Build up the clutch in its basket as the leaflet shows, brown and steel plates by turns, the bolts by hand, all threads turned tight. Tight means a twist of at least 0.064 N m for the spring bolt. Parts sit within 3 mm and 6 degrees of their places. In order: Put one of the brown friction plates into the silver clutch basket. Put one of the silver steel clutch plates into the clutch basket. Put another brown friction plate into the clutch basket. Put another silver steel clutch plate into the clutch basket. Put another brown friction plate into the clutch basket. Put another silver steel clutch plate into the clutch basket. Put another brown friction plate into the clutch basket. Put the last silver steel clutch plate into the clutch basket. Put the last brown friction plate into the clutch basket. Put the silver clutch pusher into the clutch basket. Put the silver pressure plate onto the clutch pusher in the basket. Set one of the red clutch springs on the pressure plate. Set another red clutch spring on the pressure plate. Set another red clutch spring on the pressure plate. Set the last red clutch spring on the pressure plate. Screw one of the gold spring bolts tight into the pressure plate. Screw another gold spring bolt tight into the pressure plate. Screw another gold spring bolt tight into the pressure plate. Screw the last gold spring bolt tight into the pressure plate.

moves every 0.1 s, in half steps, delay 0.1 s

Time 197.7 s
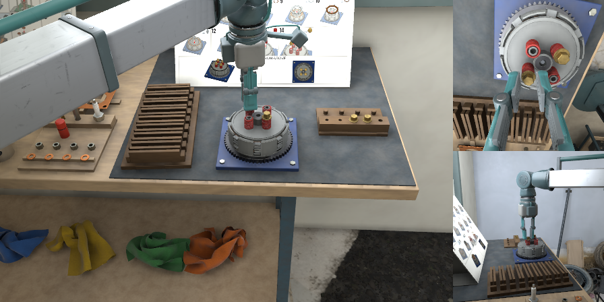C541 R505618424500600499522499402020e488561405

R500500500500352500500
R500500500500352500500
R500500500500354500500
R500500500500354500500
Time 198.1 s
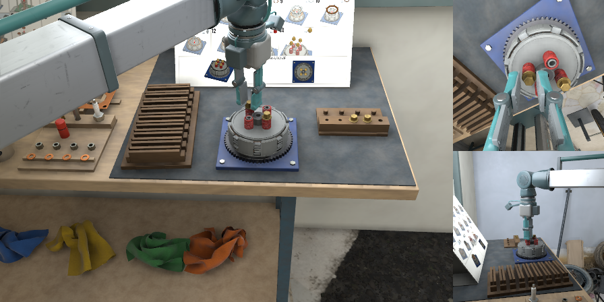C541 R505618424501600500587499451020e488561405

R500500500499354502500
R500500500499352502500
R500500500500352500500
R500500500500352500500
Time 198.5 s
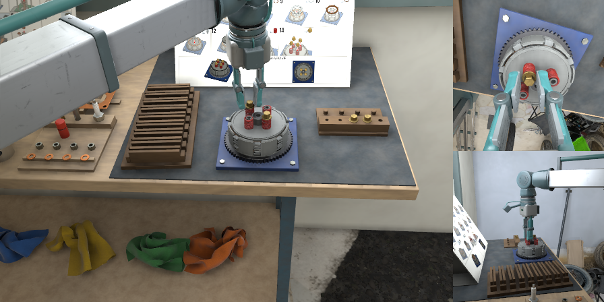C541 R505618423500600500595500532020e488561405

R500500500500354500500
R500500500500354500500
R500500500500358500500
R500500500500374500500
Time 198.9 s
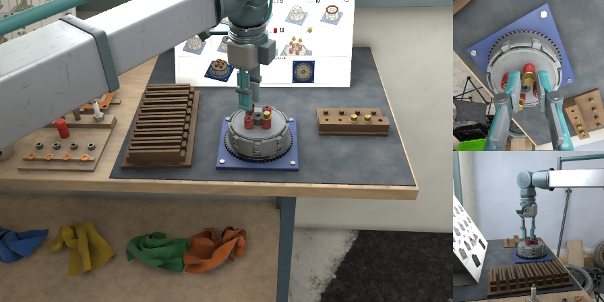C541 R505618423500600500540500592020e489561405

R500500500500400500500
R500500500500438500500
R500500500500468500500
hold
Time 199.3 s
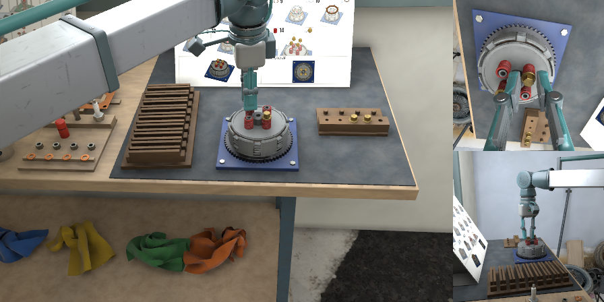C541 R505618423500600500487500599020e489561405

R500500500500498500480
hold
hold
hold
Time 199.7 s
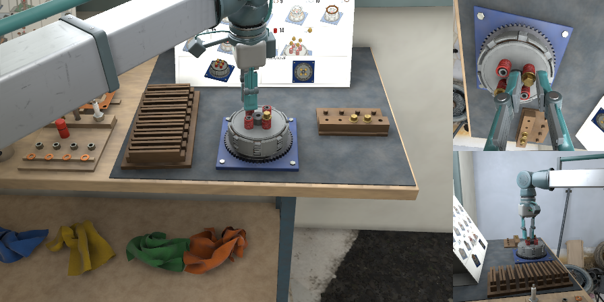C541 R505618423500600500485500599015e489561405

hold
hold
hold
hold
R500500500500546500500
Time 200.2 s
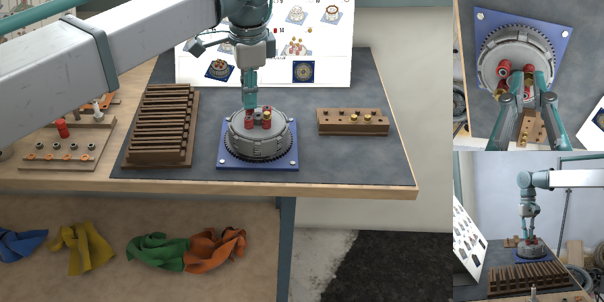C541 R505618423500600500485500599011e489561405

R500500500500592500500
R500500500500632500500
R500500500500642500500
R500500500500646500500
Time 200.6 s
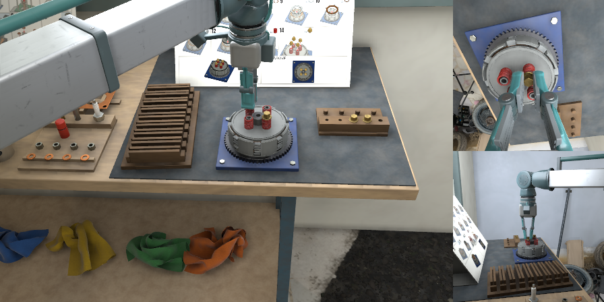C541 R505618424500600500534500594011e489561405

R500500500500646500500
R501500498500648500500
R499500497500648500500
R499500497500648500500
